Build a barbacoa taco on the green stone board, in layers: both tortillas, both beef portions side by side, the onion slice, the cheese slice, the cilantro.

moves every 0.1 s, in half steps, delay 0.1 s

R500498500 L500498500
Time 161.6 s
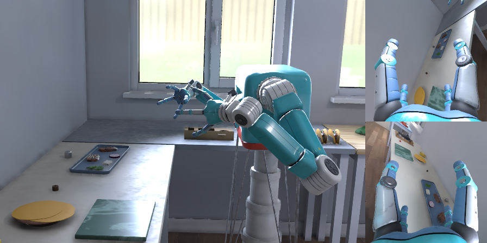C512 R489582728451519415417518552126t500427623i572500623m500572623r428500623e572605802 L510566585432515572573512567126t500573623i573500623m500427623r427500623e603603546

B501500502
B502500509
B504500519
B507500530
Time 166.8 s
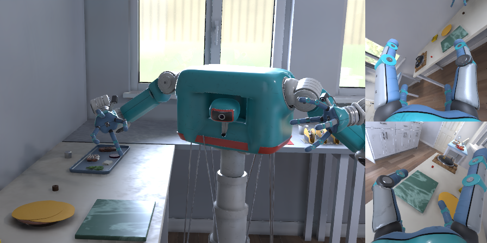C512 R438591593528535411411544490082t500449623i596500608m500544623r404500608e428600708 L590566546404515476478512597126t500573623i573500623m500427623r427500623e670604607

R451524490522526485500t500508500m500488500
R451522490523526483500t500508500m500488500
R451522488523526483500t500507500m500489500
R451522488523526483500t500512500m500494500
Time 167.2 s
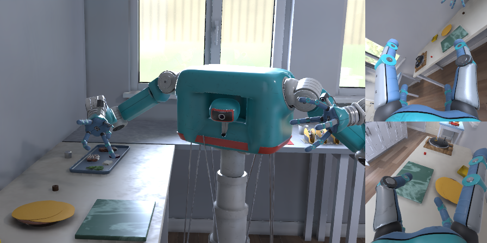C512 R427597591516547413417554515059t500458623i596500608m500531624r404500608e425597704 L590566546404515476478512597126t500573623i573500623m500427623r427500623e670604607

R451522488523526483500t500512500m500496500
R451522490523526483500
R451522488522526485500t500504498i499500501m500490497r501500501
R451522488522526485500t500502500i499500500m500499500r501500500
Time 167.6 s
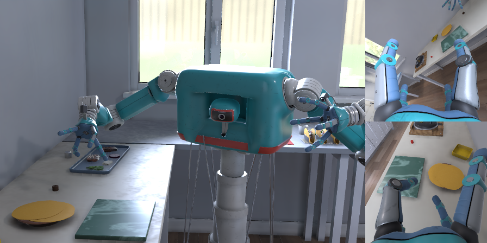C512 R416602588506560420430559540043t500470623i596500609m500526623r404500609e422595698 L590566546404515476478512597126t500573623i573500623m500427623r427500623e670604607

R451522488523526483500t500504499m500495498
R451522488523526483500t500509498i498500502m500491497r502500502
R451524488523526483500t500501501i503500497m500503501r497500497
R453524489522526485500t500499501i503500497r497500497
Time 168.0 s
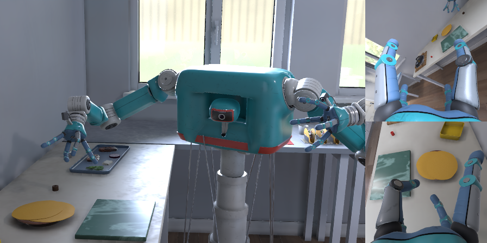C512 R405608586500573431448559562030t500476622i593500611m500520621r407500611e420592690 L590566546404515476478512597126t500573623i573500623m500427623r427500623e670604607

R455526489522526485500m500508502
R457530490523526483500i503500497r497500497
R459534490523526483500
R463538491523526483500i503500497r497500497
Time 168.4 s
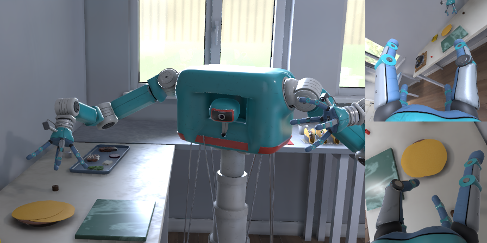C512 R396615584498583445468552579040t500473623i593500611m500527623r407500611e419589680 L590566546404515476478512597126t500573623i573500623m500427623r427500623e670604607

R465540491522526485500
R467542490522524485500
R469542490522524485500
R475534494517520488500i505500495
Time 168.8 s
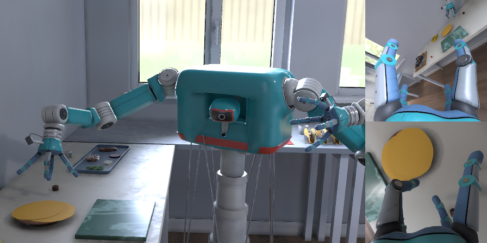C512 R388625582500592460490540591041t500473623i592500612m500527623r408500612e420587668 L590566546404515476478512597126t500573623i573500623m500427623r427500623e670604607

R483522496513514491500
R492510500507508496500 L500496502
R498502500i503500497
Ri503500497
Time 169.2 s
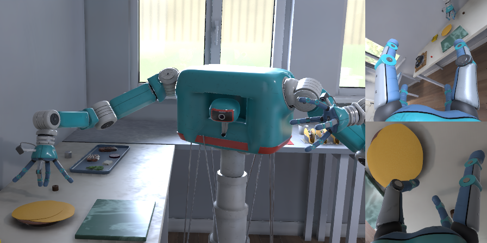C512 R386629582501594466498534594041t500473623i593500611m500527623r408500612e421585663 L590566546404515476478512597126t500573623i573500623m500427623r427500623e670603607

hold
hold
hold
R501496502
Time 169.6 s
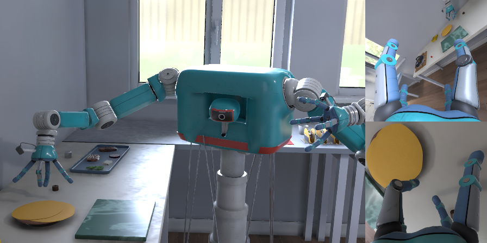C512 R386629582501594466498534594041t500473623i593500612m500527623r408500612e421585663 L590566546404515476478512597126t500573623i573500623m500427623r427500623e670603607

R501494502
hold
hold
hold
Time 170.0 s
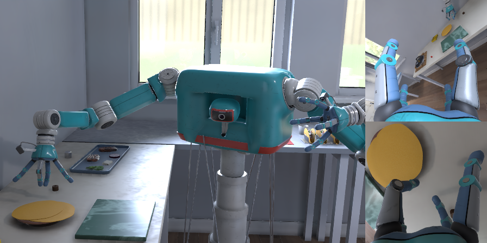C512 R386628582501594466498534594041t500473623i593500612m500527623r408500612e421585663 L590566546404515476478512597126t500573623i573500623m500427623r427500623e670603607

R512500484
R524502469
R528502461500502500500
R525500467
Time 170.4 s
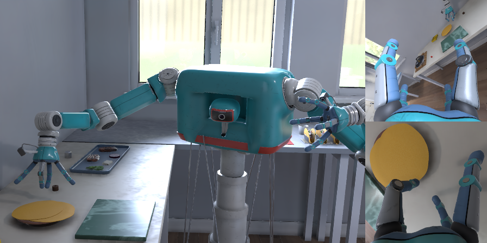C512 R390629576501594466498534594041t500473623i593500612m500527623r408500612e422586659 L590566546404515476478512597126t500573623i573500623m500427623r427500623e670603607

R514500483
hold
hold
hold
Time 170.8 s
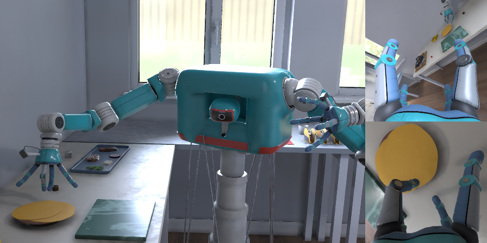C512 R391629574501594466499534594041t500473623i593500612m500527623r408500612e423586657 L590566546404515476478512597126t500573623i573500623m500427623r427500623e670603607

R504514499
R507532498
R507538498
R505534497500502502500
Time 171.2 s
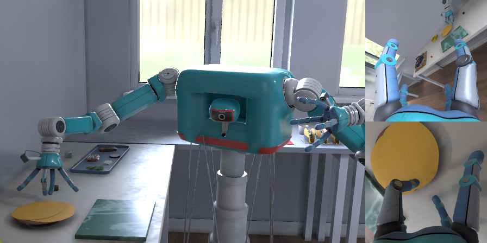C512 R392635573501594466499534594041t500473623i593500612m500527623r408500612e425588656 L590566546404515476478512597126t500573623i573500623m500427623r427500623e670603607

R504526499
R502518500
hold
hold
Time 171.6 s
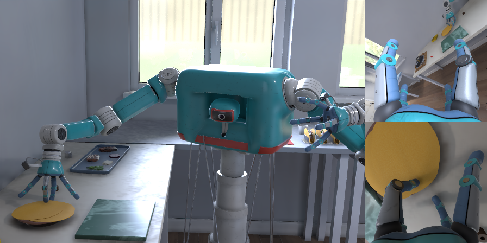C512 R393639573500594465499535594041t500473623i593500612m500527623r408500612e426590656 L590566546404515476478512597126t500573623i573500623m500427623r427500623e670603607

hold
R502502511t500499501
R501502521
R500502525
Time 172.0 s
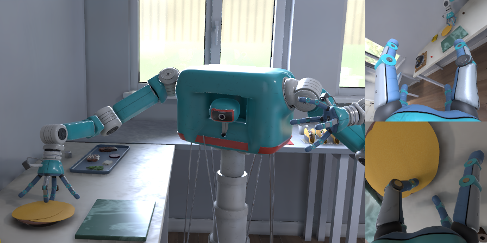C512 R393639575499594465499535594044t500470624i593500612m500527623r408500612e425591658 L590566546404515476478512597126t500573623i573500623m500427623r427500623e670603607

R499502522
R500502516t500503499
Rt500504499
hold
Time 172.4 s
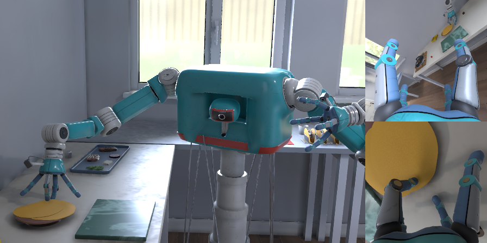C512 R393639578499594465499535594043t500471624i593500612m500527623r408500612e425592661 L590566546404515476478512597126t500573623i573500623m500427623r427500623e670603607

R500500502t500504499
hold
hold
hold
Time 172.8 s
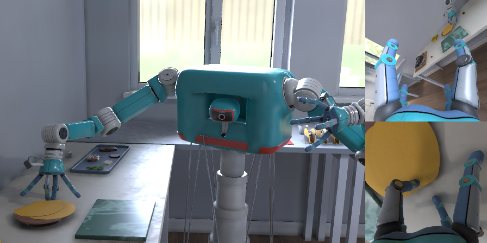C512 R393639578500594466499534594039t500474623i593500612m500527623r408500612e425592661 L590566546404515476478512597126t500573623i573500623m500427623r427500623e670603607

Rt500499500
hold
R500490500t500498500
R500476500
R500472500
hold
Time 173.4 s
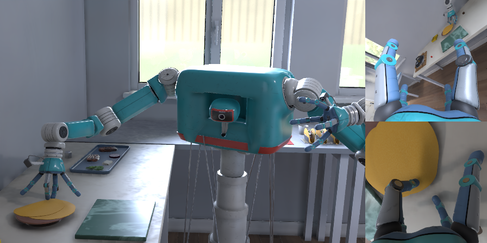C512 R393637578500594466499534594041t500473623i593500612m500527623r408500612e424590661 L590566546404515476478512597126t500573623i573500623m500427623r427500623e670603607

R501494502
hold
hold
hold
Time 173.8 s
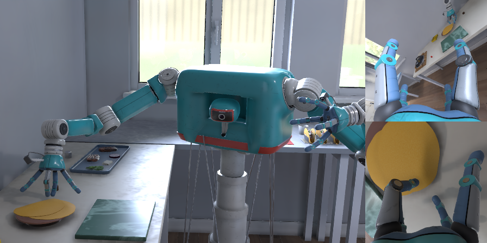C512 R393636578500594466499534594041t500472623i593500612m500527623r408500612e424590661 L590566546404515476478512597126t500573623i573500623m500427623r427500623e670603607

hold
hold
hold
hold
R487504495
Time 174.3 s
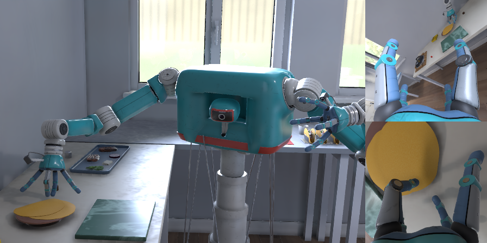C512 R393636578500594466499534594041t500472623i593500612m500527623r408500612e424590661 L590566546404515476478512597126t500573623i573500623m500427623r427500623e670603607

R478512490
R483516492
R495514497
R500508502
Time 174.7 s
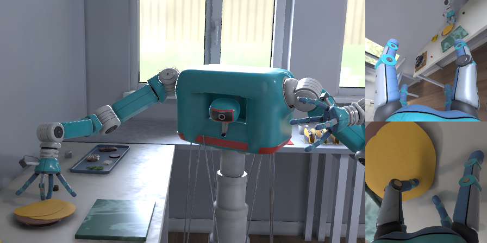C512 R389639576500594466499534594041t500472623i593500612m500527623r408500612e425589658 L590566546404515476478512597126t500573623i573500623m500427623r427500623e670603607

R501502502
hold
hold
Rt500501501
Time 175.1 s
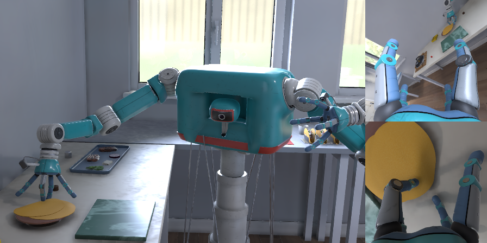C512 R389639576500594465499535594042t500472623i593500612m500527623r408500612e425590658 L590566546404515476478512597126t500573623i573500623m500427623r427500623e670603607

hold
hold
R514504495
R525506490e502502499
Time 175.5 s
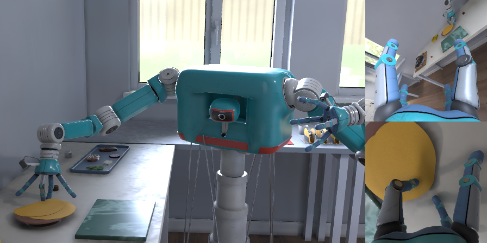C512 R390639576499594465499535594041t500473623i593500612m500527623r408500612e425590658 L590566546404515476478512597126t500573623i573500623m500427623r427500623e670603607

R523506491
hold
hold
hold
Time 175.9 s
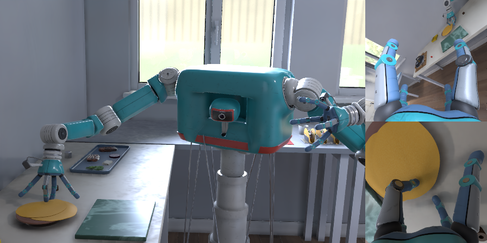C512 R393639574499594465499535594040t500473623i593500612m500527623r408500612e425590658 L590566546404515476478512597126t500573623i573500623m500427623r427500623e670603607

hold
hold
R503500503496498499500t500505500m500495500
R503496505490498500500
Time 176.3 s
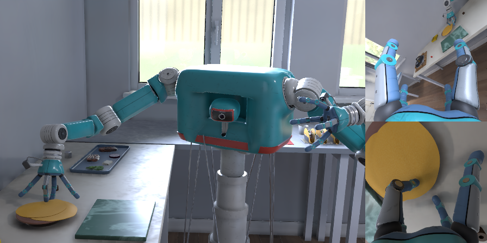C512 R393639574500593463499537593039t500474623i593500612m500527623r408500612e425590659 L590566546404515476478512597126t500573623i573500623m500427623r427500623e670603607

R502496509484500500500t500506500m500495500
R502498509478500499500t500506500m500495500
R500500508476500498500t500502499m500498499
R498500508475500500500t500505498i502500498m500493498r497500498
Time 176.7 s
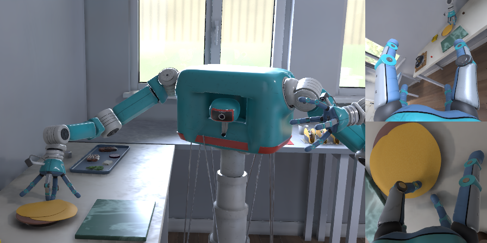C512 R393639575500587450499550587027t500480623i593500612m500521623r408500612e425595667 L590566546404515476478512597126t500573623i573500623m500427623r427500623e670603607

R500500508475500500500t500501500i503500497m500497500r496500496
R502502509475500500500t500503499m500497499r497500497
R502504509475500500500t500504499i501500499m500496499r501500501
R501502506477500501500t500499501i503500497m500501501r498500499
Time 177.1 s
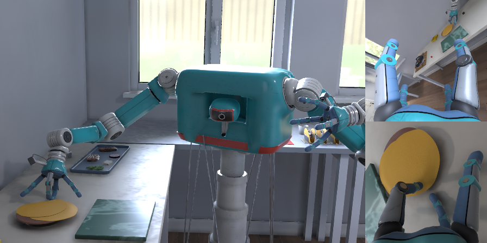C512 R393639577500576435499565576020t500484622i592500612m500517622r405500610e427601675 L590566546404515476478512597126t500573623i573500623m500427623r427500623e670603607

R501500506480500499500t500498501
R501500502484500500500i504500497
R500500492
R501500480498500500500r498500498
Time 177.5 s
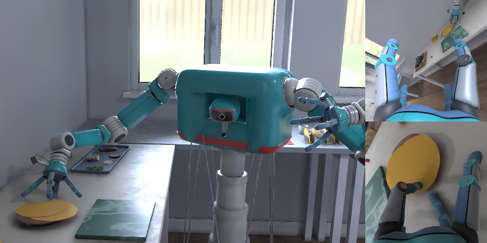C512 R393639577500568427499573568022t500482623i593500612m500517623r405500610e429604678 L590566546404515476478512597126t500573623i573500623m500427623r427500623e670603607

R502500474i503500497
R501500478t500501500m500501500r499500499
Rt500504498i501500499m500496498
R500498498i499500500m500495498r502500502
